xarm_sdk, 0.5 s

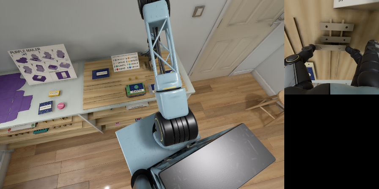R 708 -269 52, 1 0 -100, 96 -26 1, 97, tips 0 -65 176, 30 114 166, 0 56 178, -30 115 165. Camera -1 174 939, 44 -21 -87, -44 -90 0
arm.set_servo_cartesian([707.7, -268.7, 51.7, 179.2, 0.1, 74.7])
arm.set_gripper_position(542)
arm.move_thumb(0.0, -64.8, 175.9)
arm.move_index(30.3, 113.8, 166.1)
arm.move_middle(0.0, 55.7, 178.0)
arm.move_ring(-30.3, 115.4, 165.0)

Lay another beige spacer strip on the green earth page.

arm.set_servo_cartesian([642.2, -162.8, 80.9, 179.7, 0.0, 74.2])
arm.set_gripper_position(462)
arm.move_thumb(0.0, -61.3, 176.0)
arm.move_index(30.3, 117.2, 163.2)
arm.move_middle(0.0, 49.8, 178.0)
arm.move_ring(-30.3, 110.0, 167.7)
